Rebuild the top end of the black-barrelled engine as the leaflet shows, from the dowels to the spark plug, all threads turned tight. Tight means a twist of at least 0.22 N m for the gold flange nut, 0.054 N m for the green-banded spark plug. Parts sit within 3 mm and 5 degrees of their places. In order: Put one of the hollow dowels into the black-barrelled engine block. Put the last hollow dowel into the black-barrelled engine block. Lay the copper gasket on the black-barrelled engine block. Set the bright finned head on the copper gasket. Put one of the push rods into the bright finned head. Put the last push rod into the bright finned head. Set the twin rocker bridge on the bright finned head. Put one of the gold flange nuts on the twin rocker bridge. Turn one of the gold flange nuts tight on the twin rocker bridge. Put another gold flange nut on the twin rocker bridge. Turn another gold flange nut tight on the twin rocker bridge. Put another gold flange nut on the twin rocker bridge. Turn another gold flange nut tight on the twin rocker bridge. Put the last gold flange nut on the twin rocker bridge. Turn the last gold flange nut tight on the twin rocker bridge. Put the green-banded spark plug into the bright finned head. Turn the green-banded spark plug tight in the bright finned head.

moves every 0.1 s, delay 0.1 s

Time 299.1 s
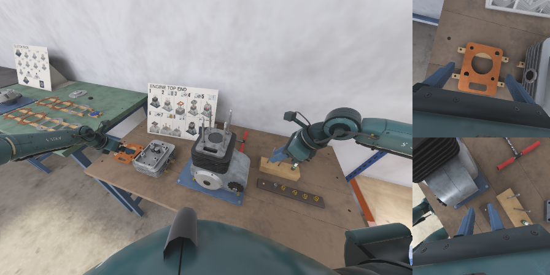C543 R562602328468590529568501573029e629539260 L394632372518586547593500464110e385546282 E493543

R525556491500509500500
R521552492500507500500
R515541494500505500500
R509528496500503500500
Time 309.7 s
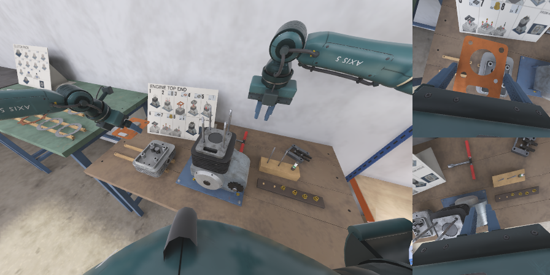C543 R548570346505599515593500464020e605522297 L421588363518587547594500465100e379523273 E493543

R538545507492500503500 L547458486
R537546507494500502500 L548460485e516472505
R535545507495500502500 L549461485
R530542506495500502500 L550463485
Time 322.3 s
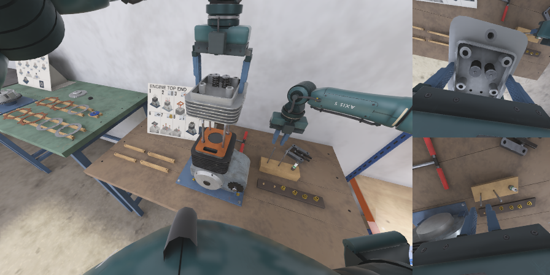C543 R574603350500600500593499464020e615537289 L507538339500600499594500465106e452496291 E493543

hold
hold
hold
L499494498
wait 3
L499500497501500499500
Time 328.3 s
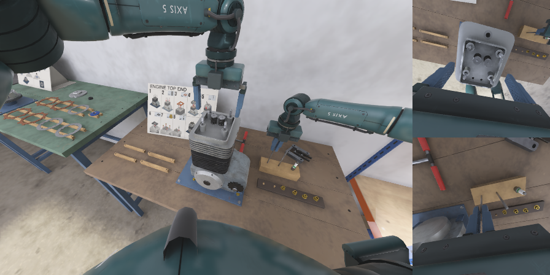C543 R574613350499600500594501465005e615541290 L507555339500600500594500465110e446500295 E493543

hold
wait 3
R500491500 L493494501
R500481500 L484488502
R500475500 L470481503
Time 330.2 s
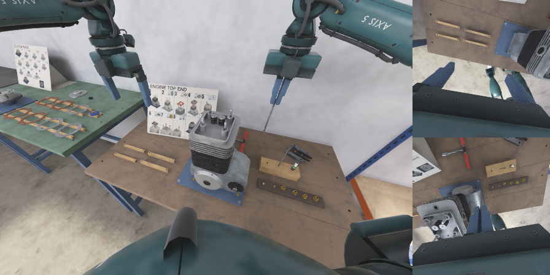C543 R549549343499600500594501465004e603516296 L441551346501600500594499465110e401501283 E493543

R461450487499501500500e465450494 L496500500
R456454486e460457495
R452460484e458463495
R448474483e458470496
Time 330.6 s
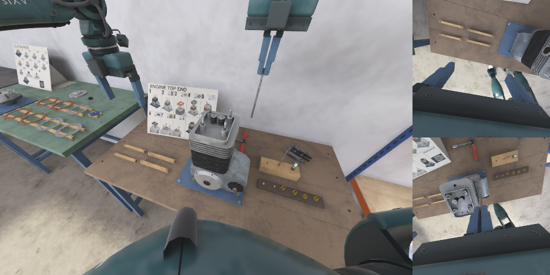C543 R531527337499600499593501464004e588495295 L438551347500600500594500465110e400501282 E493543

R446490483e460480500
R450512484500500500500
R459530487
R473532492
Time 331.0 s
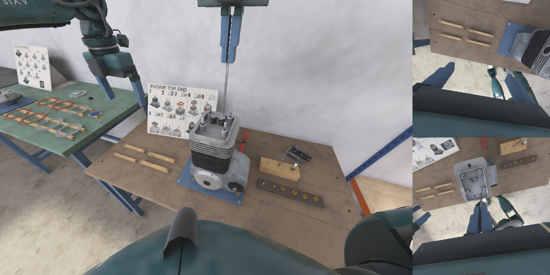C543 R508522330499600499593500464004e571486295 L438551347500600500594500465110e400501282 E493543

R485525495
R494514497
hold
hold
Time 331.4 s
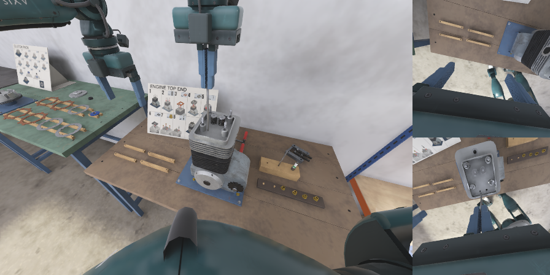C543 R500533328499600499593501464004e567488298 L438551347500600500594500465110e400501282 E493543

hold
R497506501
R495512501
R497515501
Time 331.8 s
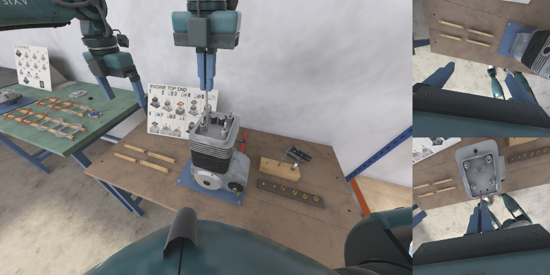C543 R499534328499600499593501464004e567489298 L438551347500600500594500465110e400501282 E493543

R499514500
R500512500
R501511500
R500514500
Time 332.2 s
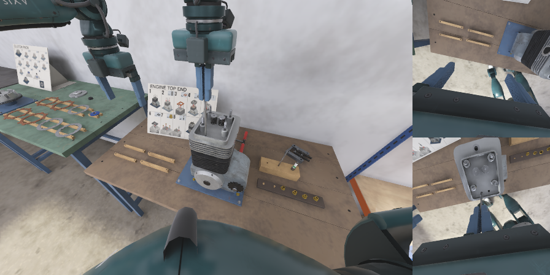C543 R498540328499600499593500464004e567490300 L438551347500600500594500465110e400501282 E493543

R500520500
R500524500
R500527500
R500529500
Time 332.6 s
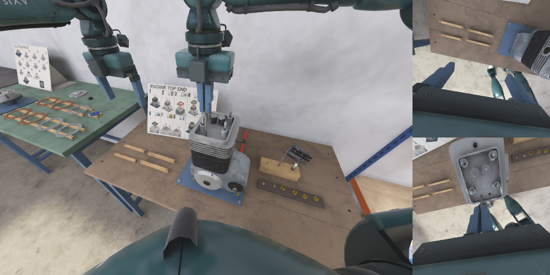C543 R498550328499600499593500464004e568493302 L438551347500600500594500465110e400501282 E493543

R499528500
R499526500e500506504
R499522500
R499516500
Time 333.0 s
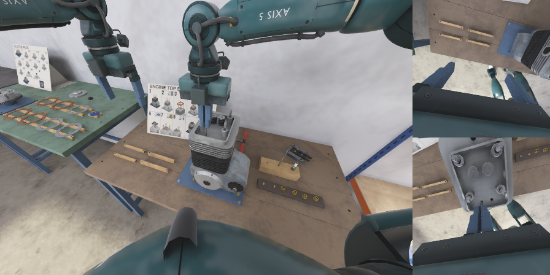C543 R498562328499600499593500464004e569497304 L438551347500600500594500465110e400501282 E493543

R499511500
R499508500
R499506500500500501500
R499504500
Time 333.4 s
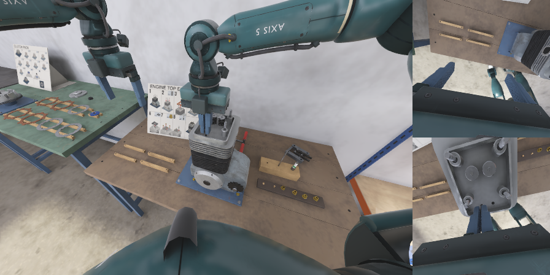C543 R498566328499600499593500464004e569499306 L438551347500600500594500465110e400501282 E493543

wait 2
R500500501
hold
R499500500500500500500
hold
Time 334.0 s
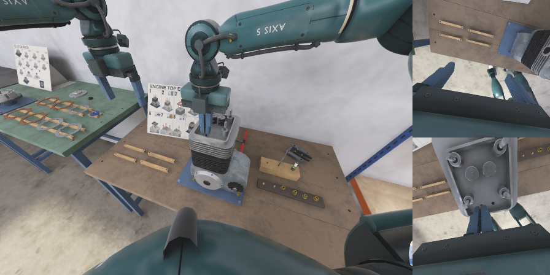C543 R499566328499600499593500464004e569499306 L438551347500600500594500465110e400501282 E493543

R500500500
hold
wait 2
R500500500500500500512
hold
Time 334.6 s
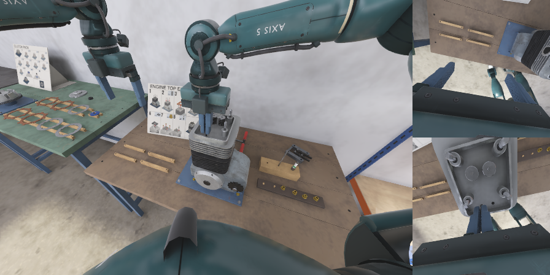C543 R499566328499600499593500464004e569499305 L438551347500600500594500465110e400501282 E493543

hold
hold
hold
hold
R500491500
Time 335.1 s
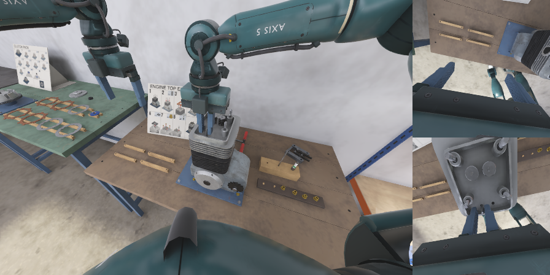C543 R499566328499600499593500464016e569499305 L438551347500600500594500465110e400501282 E493543

R501482500500500501504
R507473502
R518469504500500500500
R536477509 L500500500
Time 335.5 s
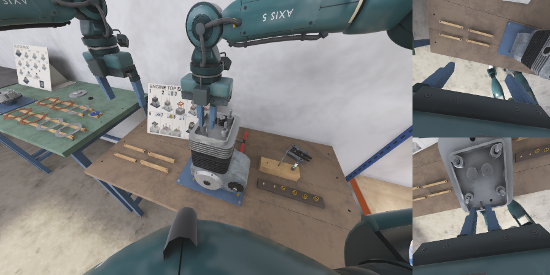C543 R500559328498600499593501464020e571497304 L438551347500600500594500465110e400501282 E493543

R553489513500500499500
R561502514
R561510514e545514484
R561516514e543517483
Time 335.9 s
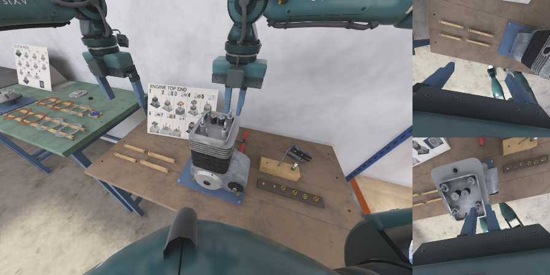C543 R521553333499600499593501464020e587498298 L438551347500600500594500465110e400501282 E493543

R559521513e539521483
R558527513e536524483
R555531513e531525484
R552535513501500499500e527525485
